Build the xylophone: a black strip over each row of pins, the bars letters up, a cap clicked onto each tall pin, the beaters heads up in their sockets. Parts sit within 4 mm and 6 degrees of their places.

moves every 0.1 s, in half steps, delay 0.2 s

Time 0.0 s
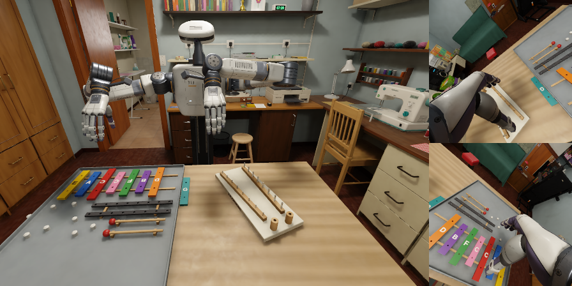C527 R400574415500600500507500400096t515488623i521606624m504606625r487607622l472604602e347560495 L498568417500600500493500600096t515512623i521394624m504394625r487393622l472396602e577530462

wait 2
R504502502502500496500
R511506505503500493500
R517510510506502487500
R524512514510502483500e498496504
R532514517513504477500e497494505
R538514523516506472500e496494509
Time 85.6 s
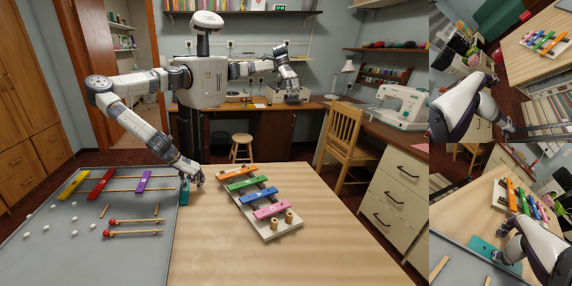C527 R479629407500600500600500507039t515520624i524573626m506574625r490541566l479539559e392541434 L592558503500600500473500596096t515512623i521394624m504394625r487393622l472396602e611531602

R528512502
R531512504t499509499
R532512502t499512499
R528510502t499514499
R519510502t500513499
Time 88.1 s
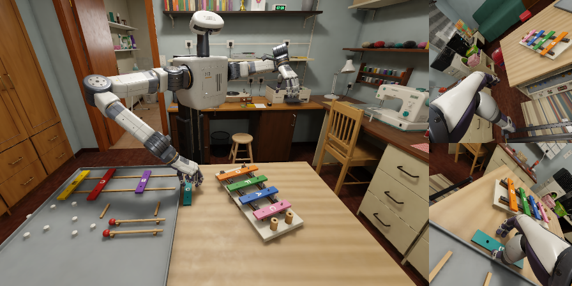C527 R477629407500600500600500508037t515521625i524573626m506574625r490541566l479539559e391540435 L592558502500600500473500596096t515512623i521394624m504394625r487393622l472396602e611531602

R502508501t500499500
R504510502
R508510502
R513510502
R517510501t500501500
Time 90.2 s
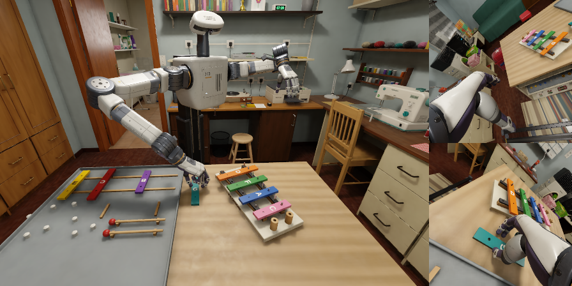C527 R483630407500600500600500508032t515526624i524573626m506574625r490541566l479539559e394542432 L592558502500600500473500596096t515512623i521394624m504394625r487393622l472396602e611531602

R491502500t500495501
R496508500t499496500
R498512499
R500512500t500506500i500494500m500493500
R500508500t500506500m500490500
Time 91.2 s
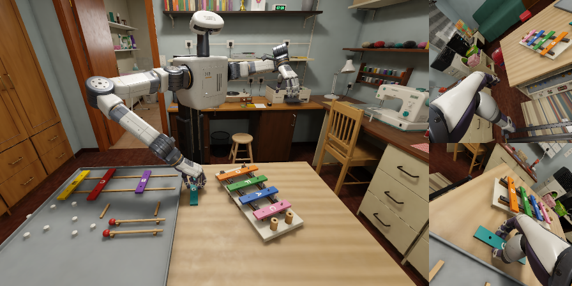C527 R481631407500600500600500507028t515525625i524567626m506568626r490541566l479539559e394542433 L592558502500600500473500596096t515512623i521394624m504394625r487393622l472396602e611531602

Rm500495498r500500497l501500497
R500492500i499494499m500494498r500500497
R500474500l501501498
R503448499r500500497l500500498
R507426499500504500500i500494498l500500498
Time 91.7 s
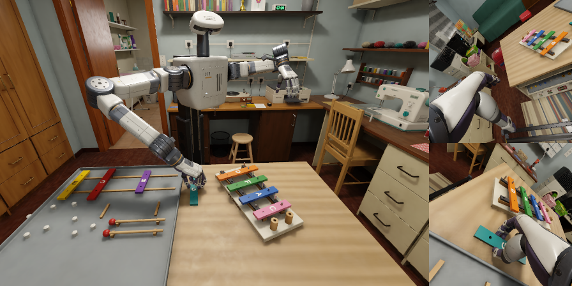C527 R480631407500600500600500507026t515526624i523567626m506567625r490541562l479539556e393541433 L592558502500600500473500596096t515512623i521394624m504394625r487393622l472396602e611531602

R522414495500512500500r500500497l500500498
R544410492503524499500
R562426487504534500500r500501497l500501498
R571450485504540500500
R575472483504544500500
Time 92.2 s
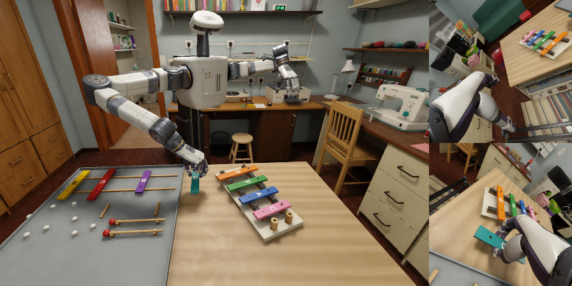C527 R486612406500600501600500497025t515526624i524566625m506567625r491541559l479540553e391540435 L592558502500600500473500596096t515512623i521394624m504394625r487393622l472396602e611531602

R574486484505544498500r499501499l500501499e551498458 Le498500499
R574494484505544498500e558494457
R574496484504544497500
R576500485504544500500
R574500484505544498500
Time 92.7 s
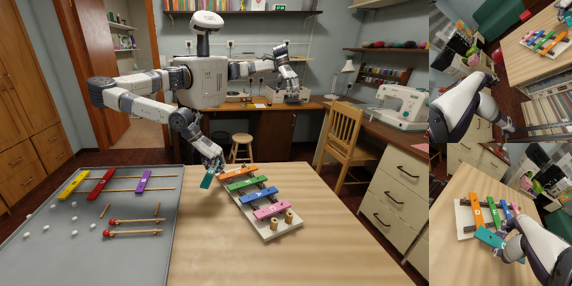C527 R502607402501600504594500465025t515526624i524566625m506567625r490542556l478541551e401540427 L592558502500600500473500596096t515512623i521394624m504394625r487393622l472396602e611531602

R574500484504544497500
R573500486504544497500
R573500486504544497500
R574502484504544497500e586504473
R571506485502542496500e586502477
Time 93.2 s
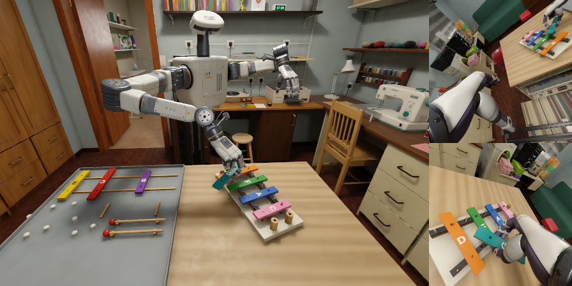C527 R522607398505600507573501431025t515526624i524566625m506567625r490542556l478542551e422541416 L592558502500600500473500596096t515512623i521394624m504394625r487393622l472396602e611531602

R571510485502542496500
R564518486502538496500
R556526489502532496500
R537534493501522498500
R520536496500512500500
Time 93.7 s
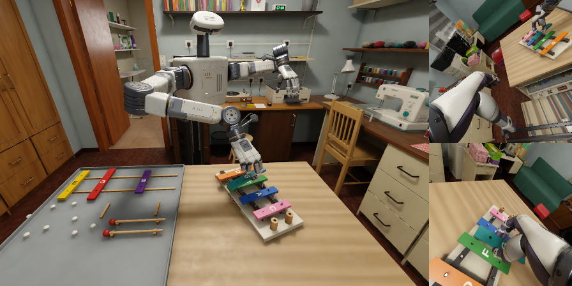C527 R539609395510599507545502411025t515526624i524566625m506567625r490542556l478542551e443543412 L592558502500600500473500596096t515512623i521394624m504394625r487393622l472396602e611532602

R505526498
R500514500
hold
hold
hold
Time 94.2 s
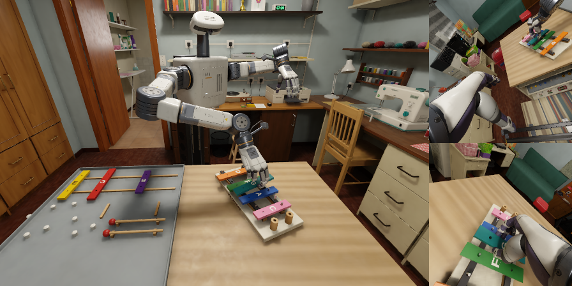C527 R543615394511599507538502408025t515526624i524566625m506567625r490542556l478542551e447546412 L592558502500600500473500596096t515512623i521394624m504394625r487393622l472396602e611532602

hold
R500500500504500502500
R502502501505498503500
R503506499
R502510501502500501500
R500512500
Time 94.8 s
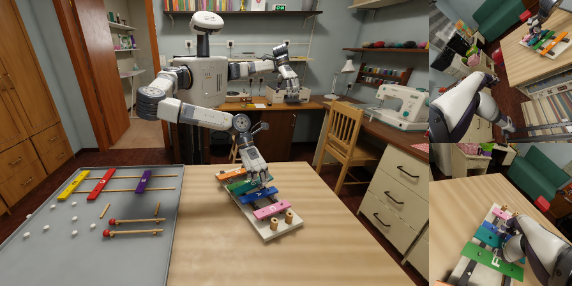C527 R543616394510599509539504408025t515526624i524566625m506567625r490542556l478542551e447546412 L592558502500600500473500596096t515512623i521394624m504394625r487393622l472396602e611532602

R500512500
R500512500
R500512500
hold
hold
